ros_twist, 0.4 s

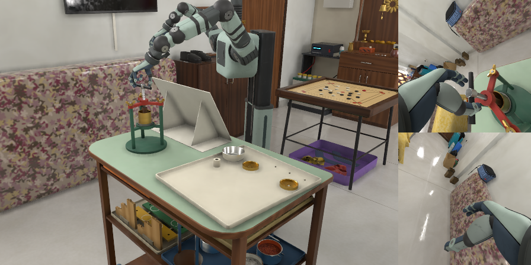R 422 -330 355, 2 1 -100, 98 -18 1, 74, tips 13 -4 105, 20 83 105, 5 83 105, -8 34 55. L 588 337 286, 0 -1 -100, -92 40 -1, 53, tips 14 -7 104, 20 -72 105, 5 -73 105, -8 -34 53. Base. Camera 708 1836 635, -23 -91 -36, -97 24 0

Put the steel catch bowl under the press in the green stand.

right_twist: {linear: {x: 0.000, y: -0.001, z: 0.000}, angular: {x: 0.00, y: 0.00, z: 0.00}}
right_gripper: {position: 0.074}
right_thumb: {thumb_x: 0.000, thumb_y: 0.000, thumb_z: 0.000}
right_index: {index_x: 0.000, index_y: 0.000, index_z: 0.000}
right_middle: {middle_x: 0.000, middle_y: 0.000, middle_z: 0.000}
right_ring: {ring_x: 0.000, ring_y: 0.000, ring_z: 0.000}
left_twist: {linear: {x: -0.011, y: 0.056, z: 0.123}, angular: {x: 0.00, y: 0.00, z: 0.64}}
left_gripper: {position: 0.057}
left_thumb: {thumb_x: 0.000, thumb_y: 0.000, thumb_z: 0.000}
left_index: {index_x: 0.000, index_y: 0.000, index_z: 0.000}
left_middle: {middle_x: 0.000, middle_y: 0.000, middle_z: 0.000}
left_ring: {ring_x: 0.000, ring_y: 0.000, ring_z: 0.000}
cmd_vel: {linear: {x: 0.000, y: 0.000}, angular: {z: 0.000}}
